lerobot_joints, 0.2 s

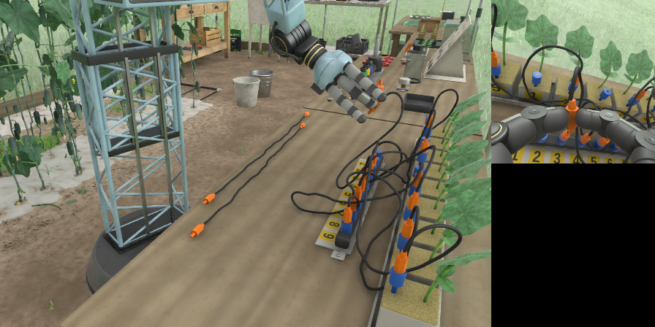R joints 11 67 32 124 7 -68 39, 733 216 196, 85 20 -49, 37 -89 27, 5, tips 0 -17 158, 30 101 173, 0 12 161, -30 104 172. Torso joints 755. Base. Camera 1195 -618 495, -66 60 -45, 67 74 1
{"j1.pos": 10.7, "j2.pos": 67.1, "j3.pos": 32.3, "j4.pos": 124.4, "j5.pos": 6.7, "j6.pos": -67.5, "j7.pos": 39.1, "grip.pos": 3, "thumb_x.pos": 0.0, "thumb_y.pos": -16.7, "thumb_z.pos": 158.0, "index_x.pos": 30.3, "index_y.pos": 100.7, "index_z.pos": 173.5, "middle_x.pos": 0.0, "middle_y.pos": 11.8, "middle_z.pos": 160.9, "ring_x.pos": -30.3, "ring_y.pos": 104.1, "ring_z.pos": 171.9, "t1.pos": 754.6, "forward.pos": 0.0, "left.pos": 0.0, "turn_left.pos": 0.0}

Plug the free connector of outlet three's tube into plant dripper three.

{"j1.pos": 5.0, "j2.pos": 73.3, "j3.pos": 36.0, "j4.pos": 119.4, "j5.pos": 9.8, "j6.pos": -78.5, "j7.pos": 41.8, "grip.pos": 0, "thumb_x.pos": 0.0, "thumb_y.pos": -0.8, "thumb_z.pos": 147.9, "index_x.pos": 30.3, "index_y.pos": 98.7, "index_z.pos": 174.4, "middle_x.pos": 0.0, "middle_y.pos": -16.8, "middle_z.pos": 138.9, "ring_x.pos": -30.3, "ring_y.pos": 100.3, "ring_z.pos": 173.6, "t1.pos": 754.6, "forward.pos": -0.1, "left.pos": 0.0, "turn_left.pos": 0.0}
